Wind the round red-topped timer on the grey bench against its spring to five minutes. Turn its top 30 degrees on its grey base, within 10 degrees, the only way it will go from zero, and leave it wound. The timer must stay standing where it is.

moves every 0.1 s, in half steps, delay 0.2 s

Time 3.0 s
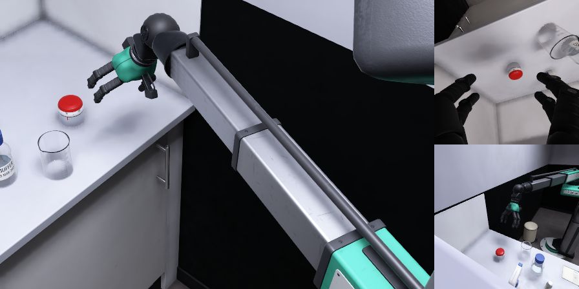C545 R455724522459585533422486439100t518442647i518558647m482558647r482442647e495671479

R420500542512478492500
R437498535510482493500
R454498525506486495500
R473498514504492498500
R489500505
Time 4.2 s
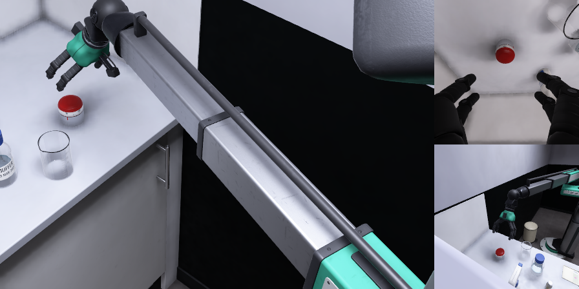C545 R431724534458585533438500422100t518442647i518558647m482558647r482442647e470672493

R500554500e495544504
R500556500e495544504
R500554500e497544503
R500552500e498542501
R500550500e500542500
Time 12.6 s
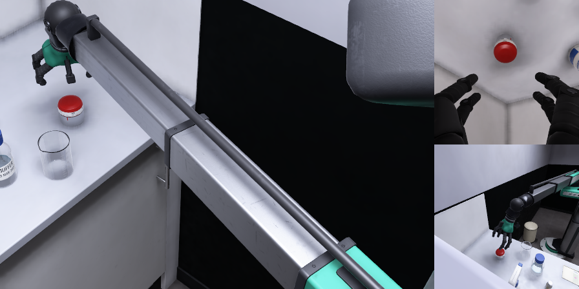C545 R423730540484589543406500466094t518445647i518555647m482555647r482445647e448675494

done
